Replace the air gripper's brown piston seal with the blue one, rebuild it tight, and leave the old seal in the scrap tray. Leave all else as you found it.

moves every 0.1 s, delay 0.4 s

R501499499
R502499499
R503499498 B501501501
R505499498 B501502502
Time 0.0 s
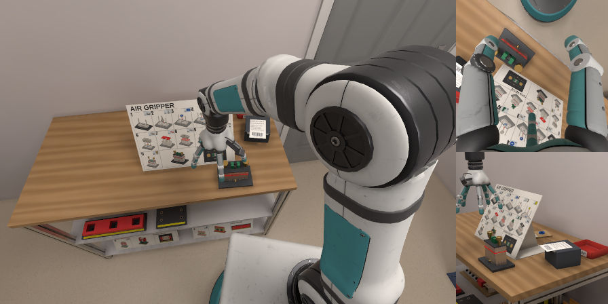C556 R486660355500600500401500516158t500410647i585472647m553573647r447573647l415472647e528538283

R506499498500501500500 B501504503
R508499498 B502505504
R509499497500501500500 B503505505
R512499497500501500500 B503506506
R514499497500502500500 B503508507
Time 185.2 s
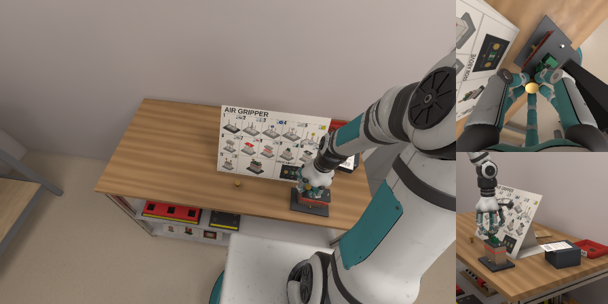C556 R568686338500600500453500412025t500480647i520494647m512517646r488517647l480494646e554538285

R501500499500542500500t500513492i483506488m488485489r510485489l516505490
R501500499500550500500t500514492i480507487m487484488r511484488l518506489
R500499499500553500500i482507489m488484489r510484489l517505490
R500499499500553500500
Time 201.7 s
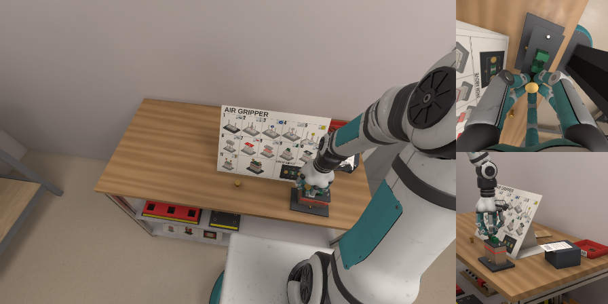C556 R568686338500600500420500440020t500481647i518494647m511514647r490515647l482494647e554538285

R501499499500554500500
R501499499500554500500
R501499499500553500500
R501499499500553500500
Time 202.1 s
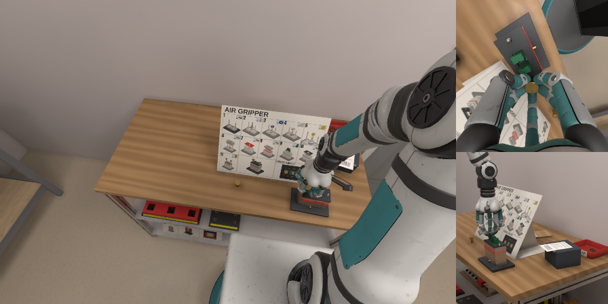C556 R568687338500600500401500514020t500482646i517495647m510514646r490515647l483494646e554538285

R501499499500553500500
R501499498500552500500
R501499498500536500500
R501499498500515500500
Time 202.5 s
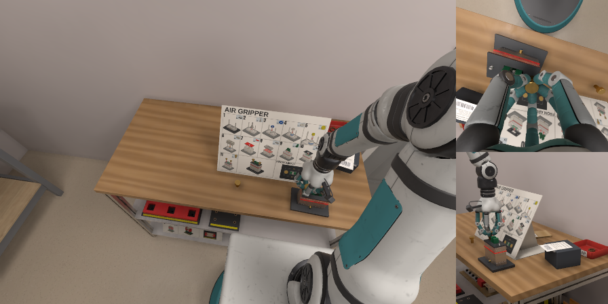C556 R568687338500600500440500580020t500482646i517495647m510514646r490515646l483495646e554538286

hold
Rr510481488
hold
R501499498500509500500
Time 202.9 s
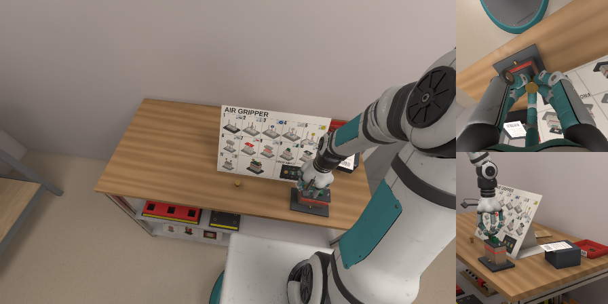C556 R568687338500600500505500600020t500482646i517495647m511514646r490515646l483495646e554538286

R501499498500520500500
R501499498501534500500
R501499498501546500500
R501499498500551500500
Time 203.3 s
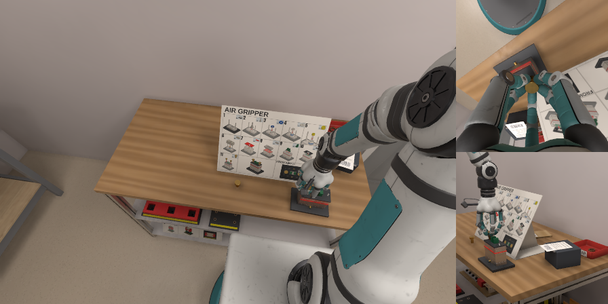C556 R568687338500600500509500600020t500482646i517495647m511514646r490515646l483495646e554538286

R501499499500552501500
R500499498500553500500
R500499498500553500500
R500499499500553500500
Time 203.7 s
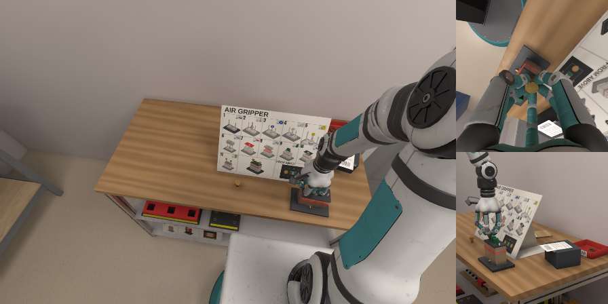C556 R568687338500600500567500574020t500482646i517495647m511514646r490515646l483495646e554538285

R500499499500553500500m487485489r509481489l519505489
R500499499500553500500
R500499499501553500500
R500499499501552500500r508480488l519504489
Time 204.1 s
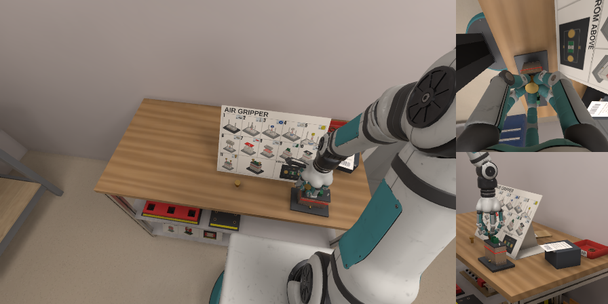C556 R568687338500600500599500515020t500482646i517494647m511514646r490515646l483495646e554538286

R501499499500536500500
R501499499500515500500i481509488m484487488r506479488l519501490
Ri482512488m483489488r505478488l520498489
hold
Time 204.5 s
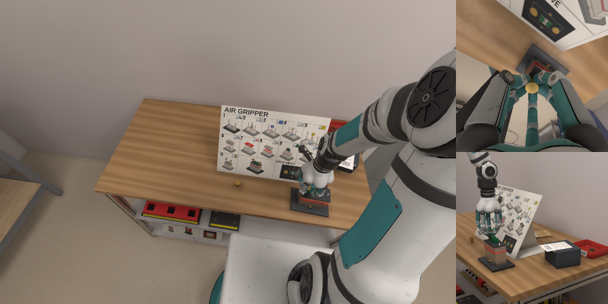C556 R568687338500600500575500434020t500482646i517493647m513513646r492516647l483497646e554538286

R500499499500501500500i483513488m482490488r504478488l521496489
R500499499500508500500
R500499499500517500500i483514488m481490489r504477488l521495489
R500499499500522500500
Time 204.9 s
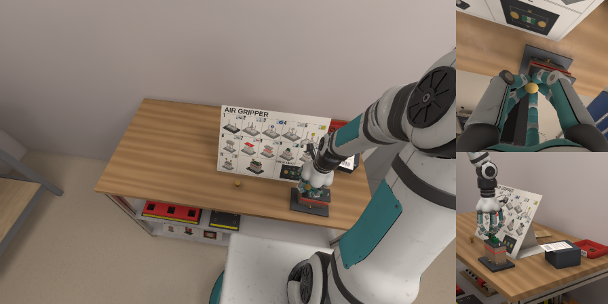C556 R568687338500600500566500425020t500482646i516492646m513512646r492516647l482497646e554538286

R500499499500522500500
R500499499500516500500t501515492i483515488m480490489r504477488l522494489
hold
Rt501515492i484516488m479491488r503477488l522493489
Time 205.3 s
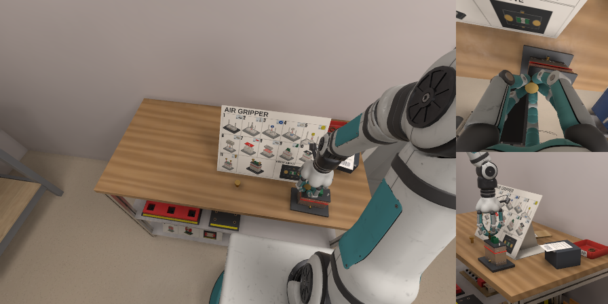C556 R568687338500600500550500413020t500482646i516492646m513512646r491515647l482497646e554538286

hold
Rt501513493i486514490m482492490r504480490l520494490
Rt500506497i494505496m493496496r502492496l508499496
Rt500499500i500499500m501500500r501501500l500501500
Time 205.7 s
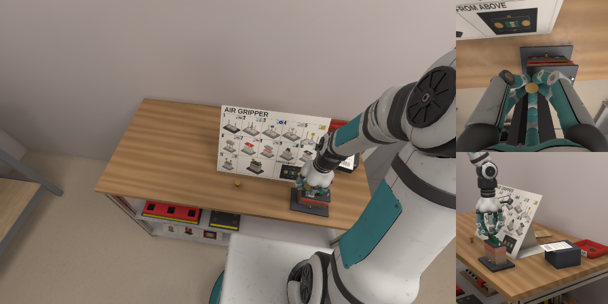C556 R568687338500600500538500408020t500482646i516492646m512512646r490515647l482497646e554538286

Rr500501500l499500500
Rt500499500i501500500m500501500
R501493499t500499500r499500500l499499500
R501485499t500498499i502500499m500502499r499501499l498498499
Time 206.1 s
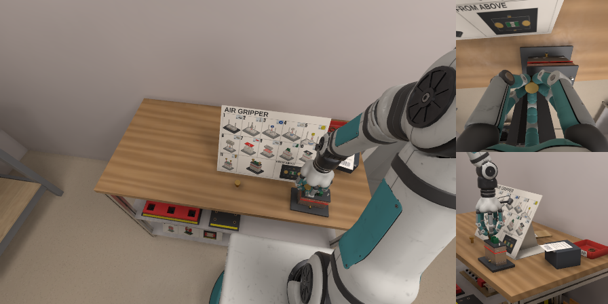C556 R568687338500600500538500408021t500481647i517492647m513513647r490515647l482497646e554538286

R498479499501498500500t500494499i506499499m502506499r496505499l495497499
R495477500500493500500t500494500i507499500m503507500r495506499l494496500
R483481504500480500500i506500500
R470488508500464500500m501504501
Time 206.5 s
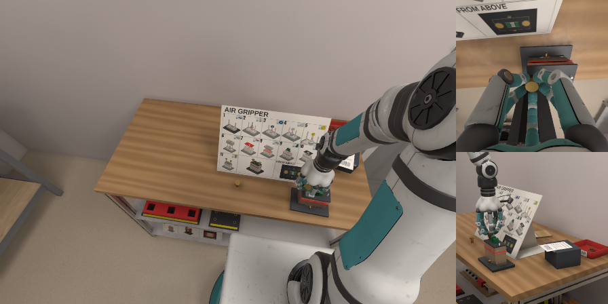C556 R568685338500600500538500407024t500479647i518491647m514514647r489517648l480497647e554537285

R459498510500452500500i502501500r499500500l499499500
R454506512500445500500
R451514513500442501500l500499500
R451520513500441501500
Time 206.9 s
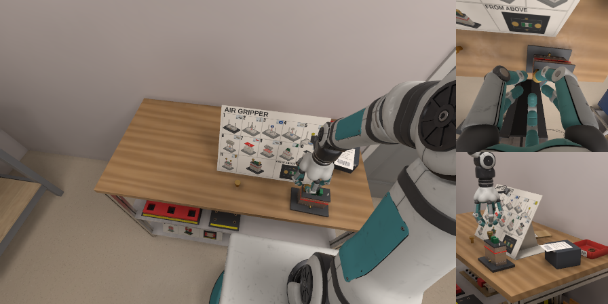C556 R563677340500600500556500417037t500474646i524491646m517520646r485522646l475493646e551535277

R451525512500440501500
R450528513500440501500
R450529512500441501500
R451529512500441501500
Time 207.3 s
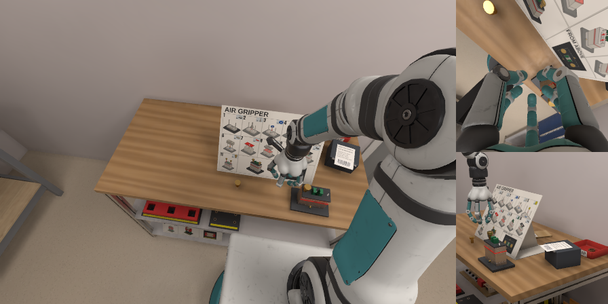C556 R540682345501600500600499495038t500473647i526492646m516522647r484522646l475492646e544537285

R456527511500446501500
R461524510500453501500
R472517507500465501500
R483510504501478501500
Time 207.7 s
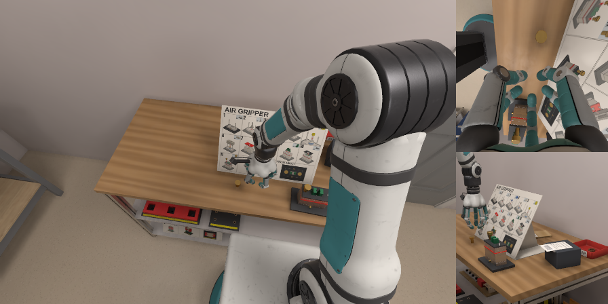C556 R522692350501600500575500566038t500473647i526492646m516522647r484522646l475492646e536543295

R492504501501489501500
hold
hold
hold
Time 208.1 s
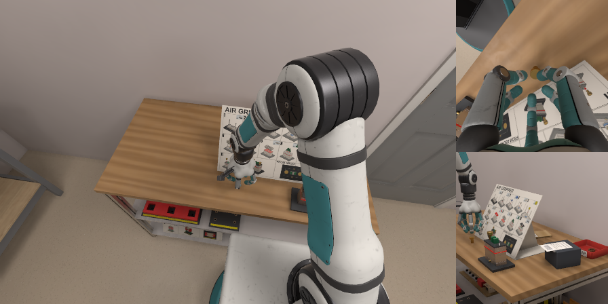C556 R506702354501600500519500598038t500473647i526492646m516522647r484522646l475492646e525551305

hold
R501504499
R500510500
R500513500
R501514499
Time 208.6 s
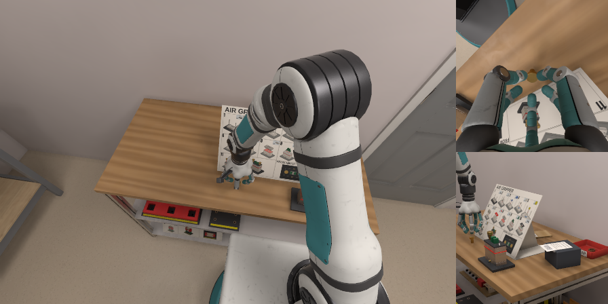C556 R505702355501600500516500599038t500473647i526492646m516522647r484522646l475492646e525552306

R501512499
R501510499
R500505499
hold
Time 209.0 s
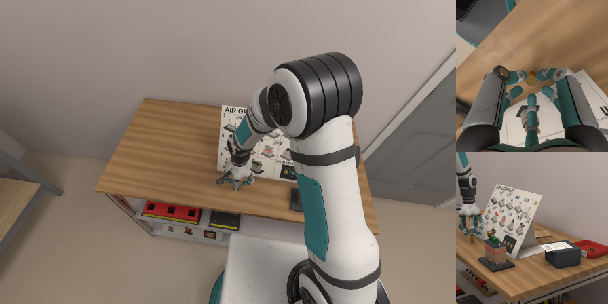C556 R505706355501600500516500599038t500473647i526492646m516522647r484522646l475492646e524554308

hold
hold
Rt500502500i499500500m498498500l501500500
R501499499500499501500t500505500i496501500m496496500r502497500l504501500
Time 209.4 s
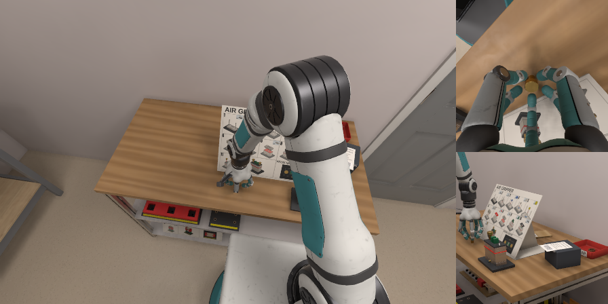C556 R505710355500600500516500599038t500473647i526492646m516522647r484522646l475492646e523557311

Rt500505500
R501499499500500500500t500505500i496501500m496495499r502497500l504502500
Rt500505500i496501500m497495499r503497500l504502500
Rt500505500i496501500m497495500r502497500l504502500
Rt500503500i496502500m497496500r503497500l505501500
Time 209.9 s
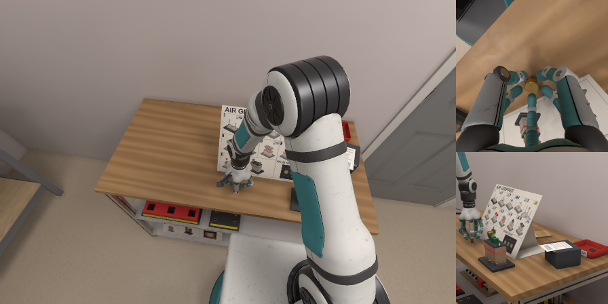C556 R505710355500600500515500599033t500476647i524492646m514519647r485521646l476492646e523557311

Rt500500499i495502500m500501500r502496500l505501500
Ri495502500m501501499r499500500l500500499
Rt500502499i499500500m499498499r500499500l502501499
R501499499t500509497i492502495m493490495r506493495l510503495
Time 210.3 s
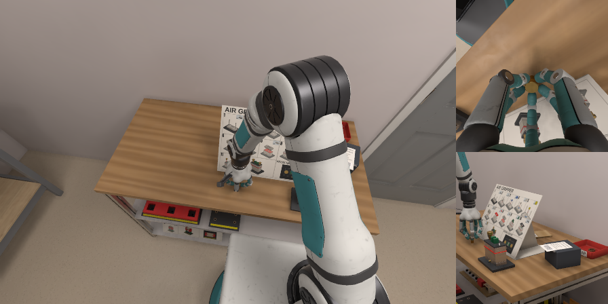C556 R505710355500600500516500599024t500481647i520493647m511516647r488517646l480494647e523557311

R503493498500498500500t500514494i485505490m488484490r511486490l518506490
R508486497500494500500
R519480495500484500500l517505491
R531475492500474500500r509487492l517504491
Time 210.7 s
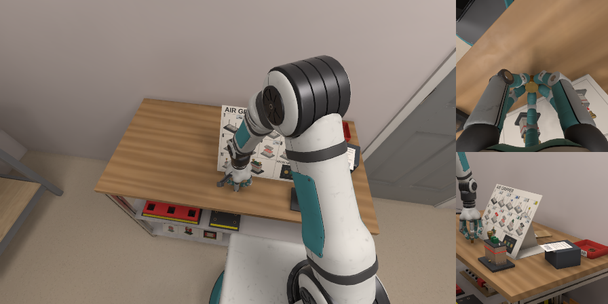C556 R505710355500600500516500599025t500480647i517494647m512516647r487517647l481494647e523557311

R540471489500466500500t500513493i484505490m487484489r511485490l519505489
R545469487500461500500t500515491i481506488m485481486r513483488l522506487
R546468488500460500500t500516491i480506487m485481485r513482487l523506486
R545469488500460500500
